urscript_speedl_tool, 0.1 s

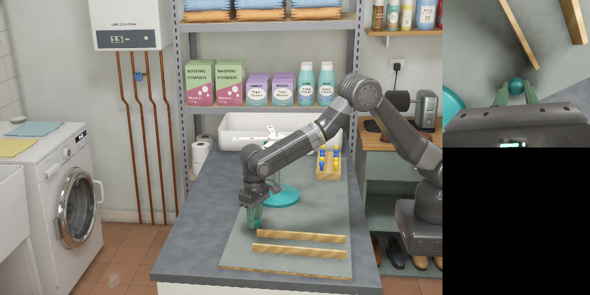R 77 790 1386, 0 100 0, -62 0 -79, 31. Base. Camera 819, -1 36 93, 100 4 0

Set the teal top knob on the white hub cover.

speedl(in_tool([0.011, -0.012, -0.188, 0.01, 0.02, -0.08]), a=5)
rq_move(255)
set_base([0.000, 0.000, 0.00])
